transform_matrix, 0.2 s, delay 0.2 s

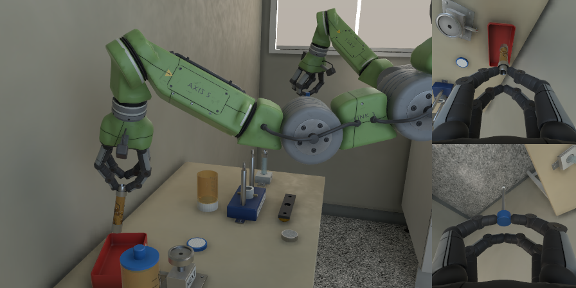R 537 -412 251, 31 -15 -94, 43 90 0, 17, tips 18 -16 131, 18 17 131, -18 5 130, -18 -6 130. L 634 398 210, 30 -14 -94, 81 56 18, 11, tips 19 12 147, 18 -15 146, -18 -7 145, -18 5 146. Base. Camera 119 941 519, 47 -83 -31, -87 -49 0
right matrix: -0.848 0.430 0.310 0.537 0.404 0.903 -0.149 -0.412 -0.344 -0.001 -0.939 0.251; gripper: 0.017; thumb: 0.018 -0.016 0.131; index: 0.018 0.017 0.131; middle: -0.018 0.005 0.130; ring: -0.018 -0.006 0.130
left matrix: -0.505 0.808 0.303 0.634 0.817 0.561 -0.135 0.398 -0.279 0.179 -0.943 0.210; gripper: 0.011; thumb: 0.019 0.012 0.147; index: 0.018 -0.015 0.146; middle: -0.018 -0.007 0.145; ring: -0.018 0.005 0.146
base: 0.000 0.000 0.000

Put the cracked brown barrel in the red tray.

right matrix: -0.848 0.430 0.309 0.537 0.404 0.903 -0.148 -0.413 -0.343 0.000 -0.939 0.251; gripper: 0.003; thumb: 0.019 -0.002 0.122; index: 0.019 -0.006 0.115; middle: -0.018 -0.015 0.115; ring: -0.018 0.014 0.115
left matrix: -0.468 0.829 0.306 0.635 0.843 0.523 -0.125 0.406 -0.264 0.199 -0.944 0.158; gripper: 0.000; thumb: 0.019 0.005 0.144; index: 0.018 -0.005 0.142; middle: -0.018 0.002 0.142; ring: -0.018 -0.004 0.142
